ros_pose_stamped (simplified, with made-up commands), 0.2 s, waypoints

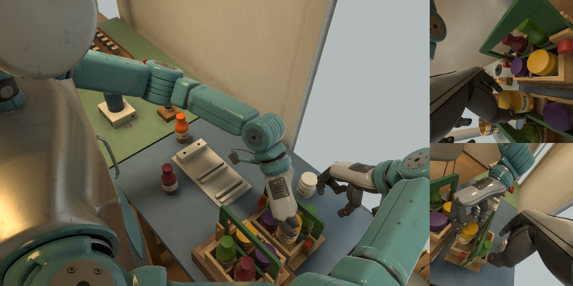R 536 -159 211, -11 0 -99, -6 100 1, 29, tips 15 17 124, 15 77 125, 6 43 74. L 456 -138 154, 38 -19 -91, 42 91 -1, 25, tips 16 -18 124, 16 -72 125, 7 -45 62. Base. Camera 125 -383 831, 32 58 -75, 88 -47 1
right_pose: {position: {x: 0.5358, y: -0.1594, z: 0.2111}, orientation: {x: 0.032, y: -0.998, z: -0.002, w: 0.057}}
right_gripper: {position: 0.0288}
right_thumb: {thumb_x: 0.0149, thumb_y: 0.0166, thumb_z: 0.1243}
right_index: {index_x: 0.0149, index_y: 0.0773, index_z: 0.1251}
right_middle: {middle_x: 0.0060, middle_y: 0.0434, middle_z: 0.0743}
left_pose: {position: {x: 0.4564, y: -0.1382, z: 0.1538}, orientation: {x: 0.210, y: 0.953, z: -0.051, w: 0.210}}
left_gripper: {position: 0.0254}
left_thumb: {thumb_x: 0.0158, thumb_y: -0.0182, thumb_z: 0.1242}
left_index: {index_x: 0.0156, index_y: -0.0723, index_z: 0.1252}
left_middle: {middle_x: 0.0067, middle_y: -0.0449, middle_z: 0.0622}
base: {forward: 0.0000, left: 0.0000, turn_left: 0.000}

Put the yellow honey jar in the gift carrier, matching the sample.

right_pose: {position: {x: 0.5355, y: -0.1596, z: 0.2113}, orientation: {x: 0.032, y: -0.997, z: 0.000, w: 0.063}}
right_thumb: {thumb_x: 0.0151, thumb_y: 0.0165, thumb_z: 0.1243}
right_index: {index_x: 0.0148, index_y: 0.0771, index_z: 0.1258}
right_middle: {middle_x: 0.0060, middle_y: 0.0434, middle_z: 0.0744}
left_pose: {position: {x: 0.4682, y: -0.1348, z: 0.1348}, orientation: {x: 0.219, y: 0.951, z: -0.050, w: 0.213}}
left_gripper: {position: 0.0107}
left_thumb: {thumb_x: 0.0173, thumb_y: -0.0422, thumb_z: 0.1183}
left_index: {index_x: 0.0185, index_y: -0.0477, index_z: 0.1181}
left_middle: {middle_x: 0.0067, middle_y: -0.0449, middle_z: 0.0621}
base: {forward: -0.0003, left: 0.0002, turn_left: 0.000}
